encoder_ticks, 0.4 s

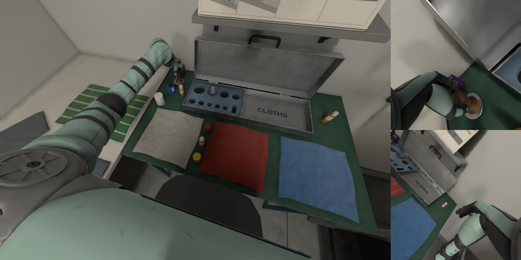R joints -47 78 83 126 127 -96 46, 298 -459 323, 0 0 -100, 100 0 0, 81, tips 13 -10 103, 18 89 104, 3 90 105. L joints 54 39 -24 65 58 -76 43, 676 306 66, 0 0 -100, -100 -5 0, 29, tips 13 -18 104, 17 -60 105, 3 -60 105. Torso joints 236. Base. Head 17 54. Camera 129 20 542, 44 17 -88, 29 -96 -4
1508,2934,2997,3484,3493,957,2577,81,13,-10,103,18,89,104,3,90,105,2666,2486,1776,2783,2706,1183,2534,29,13,-18,104,17,-60,105,3,-60,105,236,0,0,2048,2243,2667

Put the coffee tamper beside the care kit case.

1508,2934,2997,3484,3493,957,2577,81,13,-10,103,18,89,104,3,90,105,2666,2488,1777,2786,2709,1178,2536,14,14,-36,100,17,-48,102,4,-54,103,236,0,0,2048,2241,2667
